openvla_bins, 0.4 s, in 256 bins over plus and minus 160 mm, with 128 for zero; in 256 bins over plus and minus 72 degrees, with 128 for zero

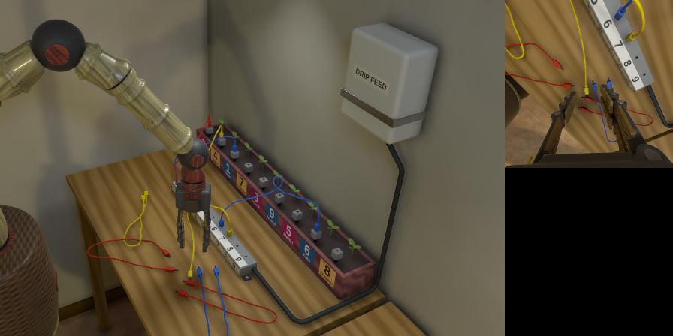R -164 206 1536, -5 87 49, 100 5 2, 51. Base. Camera 1141, 3 -83 -56

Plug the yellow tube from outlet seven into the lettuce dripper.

122 140 129 125 128 127 98 128 128 128
